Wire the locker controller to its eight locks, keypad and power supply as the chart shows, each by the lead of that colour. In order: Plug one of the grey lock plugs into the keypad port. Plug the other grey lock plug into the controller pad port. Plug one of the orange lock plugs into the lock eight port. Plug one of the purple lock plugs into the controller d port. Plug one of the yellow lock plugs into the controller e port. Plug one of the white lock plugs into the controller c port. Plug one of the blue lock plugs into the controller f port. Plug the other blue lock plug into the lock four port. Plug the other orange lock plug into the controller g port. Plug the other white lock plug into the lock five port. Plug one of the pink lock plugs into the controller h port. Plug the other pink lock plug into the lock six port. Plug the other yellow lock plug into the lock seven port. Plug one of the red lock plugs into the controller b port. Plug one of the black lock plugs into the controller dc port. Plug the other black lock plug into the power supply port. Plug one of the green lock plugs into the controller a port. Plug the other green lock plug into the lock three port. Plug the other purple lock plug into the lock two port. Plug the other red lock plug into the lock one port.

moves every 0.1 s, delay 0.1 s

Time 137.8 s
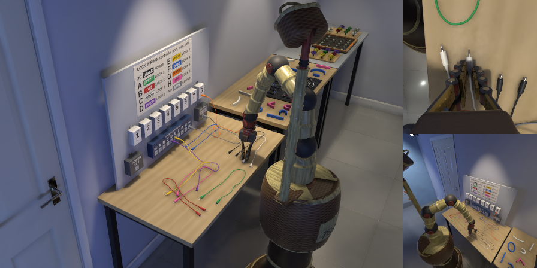C532 R571851750494599492412499547011e600691709

R482446500499513499500
R468451497499517500500
R456462496499522501500
R447476496498527501500
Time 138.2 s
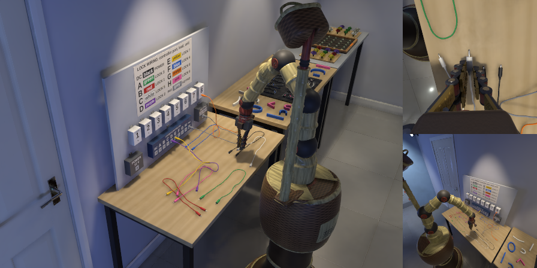C532 R559832749493599493426499567011e600682698

R442486496498529501500
R441493495499530501500
R440495494500531502500
R440496494500531502500
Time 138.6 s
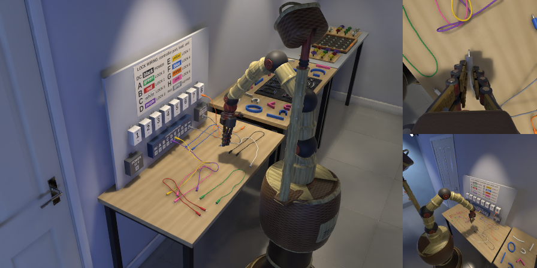C532 R534828747490599496461500592011e590683697

R441496494500531502500
R441496495500531502500
R440496495500531503500
R441496495500530502500
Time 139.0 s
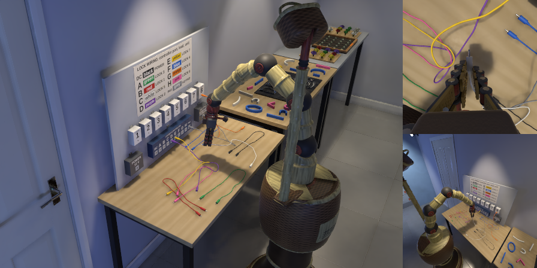C532 R509828745488599501504499600011e578687696

R441497495500530502500
R441500496500529502500
R443504499500527502500
R452513505501519502500
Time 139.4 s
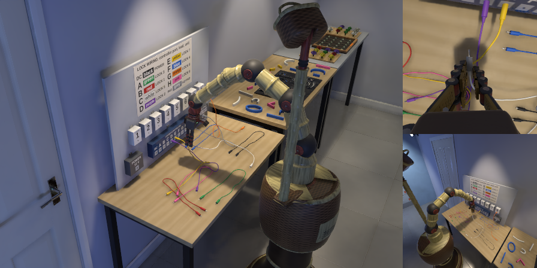C532 R484828744489599506545500590011e563695695

R462521511501510502500
R473518513500504502500
R482508512
R491500507
